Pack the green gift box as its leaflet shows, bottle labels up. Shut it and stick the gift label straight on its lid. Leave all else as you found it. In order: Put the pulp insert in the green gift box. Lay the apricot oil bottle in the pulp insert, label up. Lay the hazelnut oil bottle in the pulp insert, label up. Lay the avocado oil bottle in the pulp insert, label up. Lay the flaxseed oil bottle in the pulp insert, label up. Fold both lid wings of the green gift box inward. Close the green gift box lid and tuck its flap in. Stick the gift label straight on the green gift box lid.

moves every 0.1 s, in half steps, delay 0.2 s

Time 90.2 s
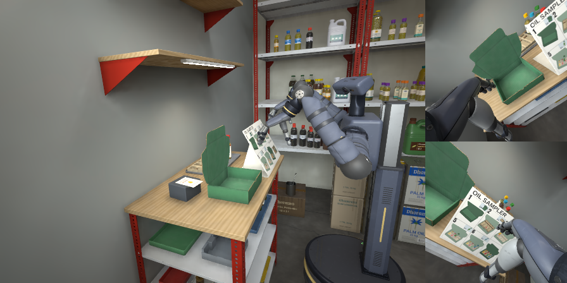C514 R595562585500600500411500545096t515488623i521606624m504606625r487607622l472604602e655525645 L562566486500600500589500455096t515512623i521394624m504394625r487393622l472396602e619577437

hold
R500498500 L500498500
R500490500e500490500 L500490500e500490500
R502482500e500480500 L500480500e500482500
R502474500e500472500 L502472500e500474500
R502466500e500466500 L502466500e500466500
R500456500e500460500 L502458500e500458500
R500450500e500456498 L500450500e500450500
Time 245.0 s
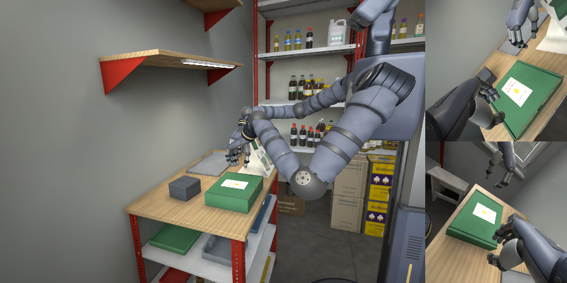C514 R532593543501600502441502419030t515525624i521570625m504570625r487570622l473572609e621546579 L525587483502600497572496431030t515476624i521431625m504430625r487430622l472428609e563573398

done
